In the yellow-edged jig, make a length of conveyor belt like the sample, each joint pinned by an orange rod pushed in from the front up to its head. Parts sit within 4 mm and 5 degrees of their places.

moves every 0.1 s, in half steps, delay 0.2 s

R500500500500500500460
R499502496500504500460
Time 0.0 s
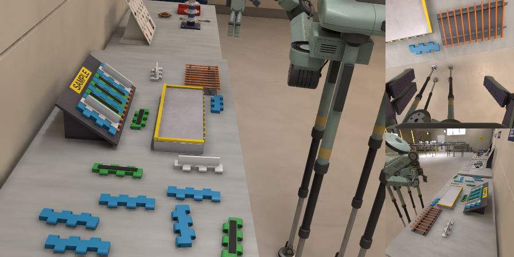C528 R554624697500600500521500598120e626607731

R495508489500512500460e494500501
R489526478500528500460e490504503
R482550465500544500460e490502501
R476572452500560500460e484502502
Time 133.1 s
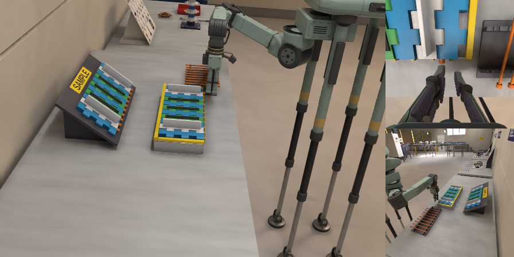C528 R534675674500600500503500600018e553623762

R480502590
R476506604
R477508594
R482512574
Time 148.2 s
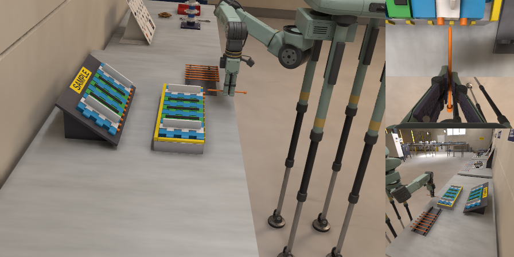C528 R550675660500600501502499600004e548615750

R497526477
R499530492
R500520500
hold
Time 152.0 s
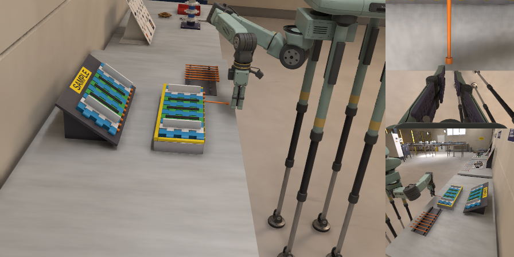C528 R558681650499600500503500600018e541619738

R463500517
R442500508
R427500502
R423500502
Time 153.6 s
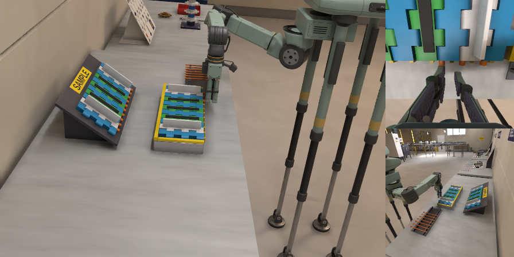C528 R533677654500600500503500600018e542622743

R497486554
R492496578
R491502600
R489502614
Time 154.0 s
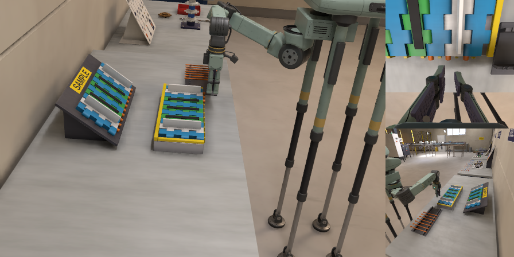C528 R534671662500600500503500600018e546620749

R488502619
R488502621
R489504624e590502581
R490502616e594482567
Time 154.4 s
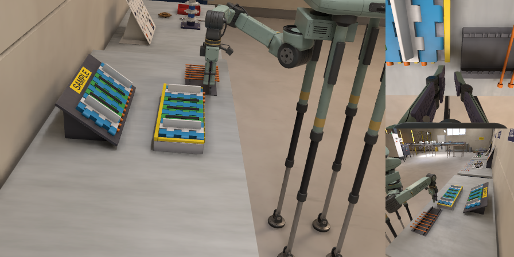C528 R531672687500600499503501600018e559625769

R489502608e583496556
R490506585e559514540
R493512566e543518528
R497522538e524518517
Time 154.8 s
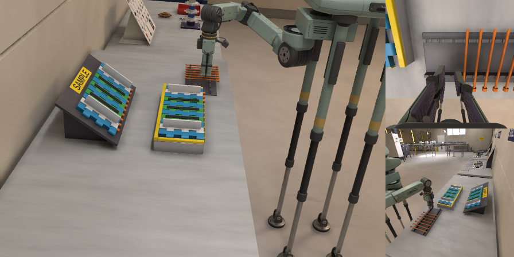C528 R529672711500600499503501600018e577625784

R498528518e511516510
R497520504
hold
hold
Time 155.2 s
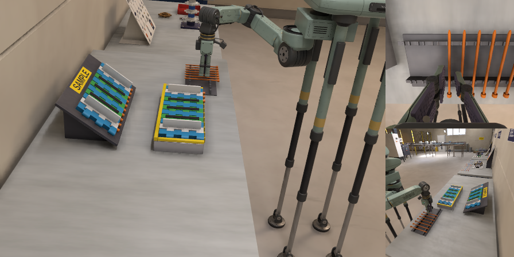C528 R528677718500600500503500600018e584630788

hold
R500516498
R500534498
R500540498
R500536500
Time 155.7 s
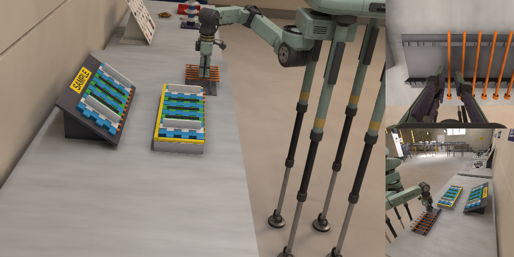C528 R528678718500600500503500600018e583630788

R500522500
hold
R502500500
hold
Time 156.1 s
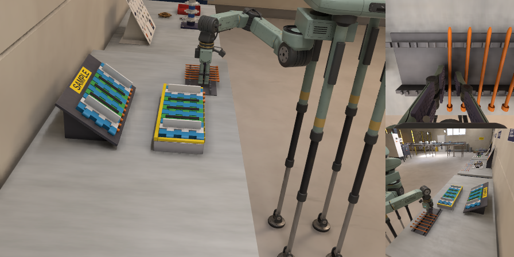C528 R528686718500600500503500600018e583634789

R500500500500500500482
hold
hold
hold
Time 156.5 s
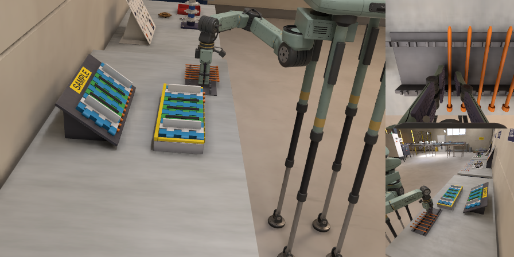C528 R529686718500600500503500600018e583634789

hold
hold
hold
hold
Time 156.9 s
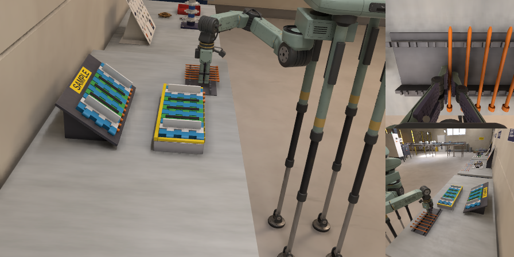C528 R528686718500600500503500600004e583634789

R500484500
R500464500
R500448500
R503442496
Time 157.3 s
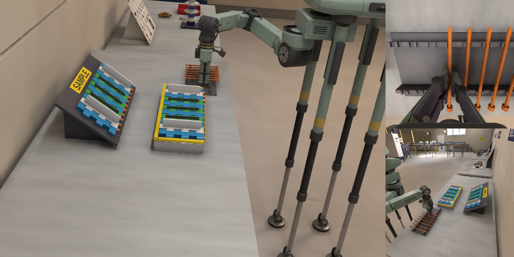C528 R528685718500600500503500600004e583633789

R510454483
R521472466
R536490444
R546500428498498500500
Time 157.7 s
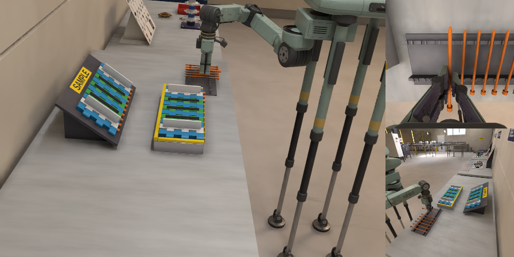C528 R529674717500600500503500600004e583628788

R556504411
R562506399
R560506387e432462438
R550506384e426456423
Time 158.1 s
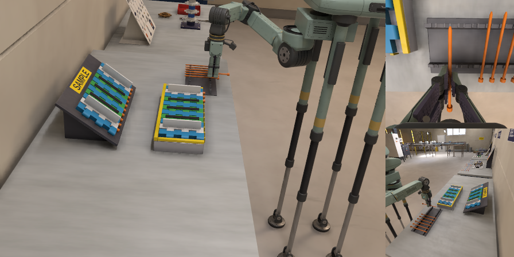C528 R539673702500600500502500600004e577624783

R534506380e418464406
R521506376e404500392
R507506372e405512380
R499506375
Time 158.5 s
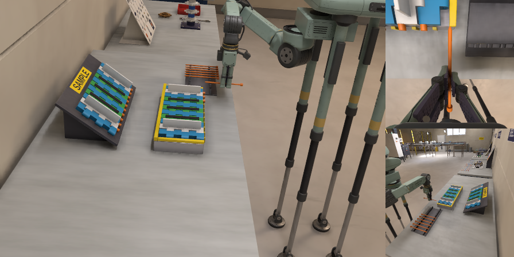C528 R549674677500600501502499600004e560615767

R497504387
R497504401
R496510427
R496518453
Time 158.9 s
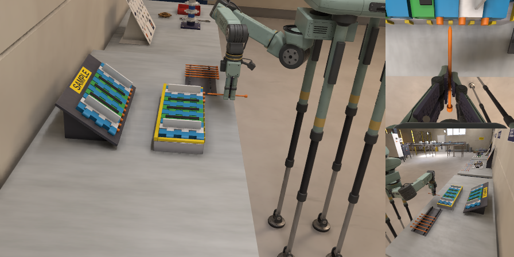C528 R550675651500600501502499600004e544615741

R497526477
R499530492
R500520500
hold
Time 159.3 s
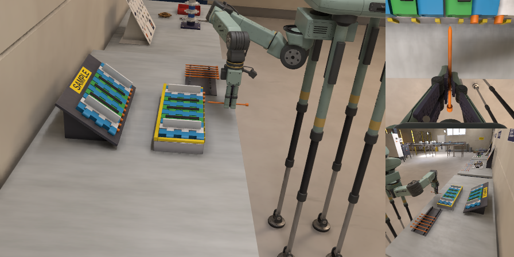C528 R550679640500600500502500600004e540616730

R498500500
hold
R498500500
R492500503
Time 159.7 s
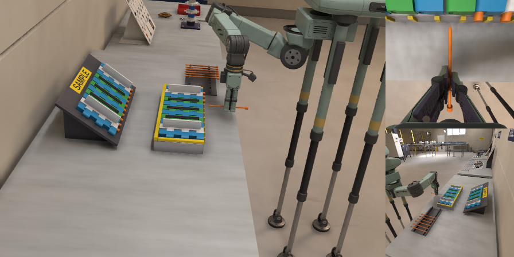C528 R550681640500600499502501600004e539617730

R483500504500502500500
R478500501
R476500501
R470500500
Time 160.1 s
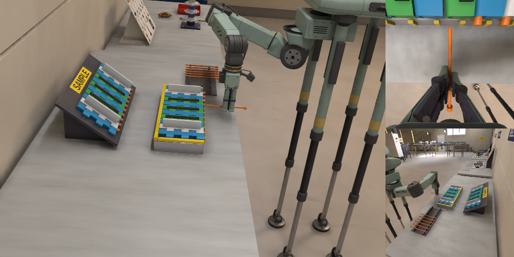C528 R548681640500600499503501600004e539617731

R464500499
R460500499
R456500500
R458500500
